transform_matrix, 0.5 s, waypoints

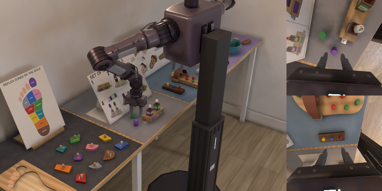R 283 -234 153, -3 25 -97, -99 -10 0, 46. L 209 236 70, 0 1 -100, -94 -35 0, 42. Base. Camera -953 1505 1196, 57 -65 -50, -75 -66 0
right matrix: 0.101 -0.995 -0.026 0.283 -0.961 -0.104 0.255 -0.234 -0.256 0.000 -0.967 0.153; gripper: 0.046
left matrix: 0.354 -0.935 -0.002 0.209 -0.935 -0.354 0.008 0.236 -0.008 -0.001 -1.000 0.070; gripper: 0.042
base: 0.000 0.000 0.000

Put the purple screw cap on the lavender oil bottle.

right matrix: 0.101 -0.995 -0.027 0.284 -0.961 -0.104 0.255 -0.235 -0.257 0.001 -0.967 0.152
left matrix: 0.365 -0.931 -0.006 0.208 -0.931 -0.365 -0.001 0.238 -0.001 0.006 -1.000 0.021
